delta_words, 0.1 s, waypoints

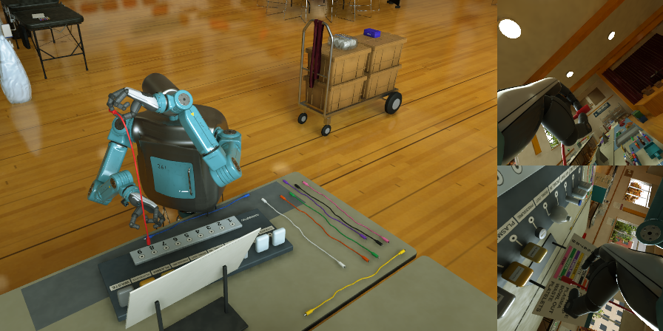R -358 1003 1175, 5 43 -90, 100 0 5, 29, tips 16 16 107, 16 77 108, 6 43 74. L -415 565 1198, -75 44 -49, 37 90 24, 2, tips 19 -34 106, 19 -56 107, 6 -45 63. Base. Camera 1244, 0 53 85, 100 0 0

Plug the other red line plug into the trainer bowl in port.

R right 4 down 10 near 18 tipaway 0 close 1t499501500i500500500m500500500 L up 1 close 2t501493497i501506497m500500500 B500500500
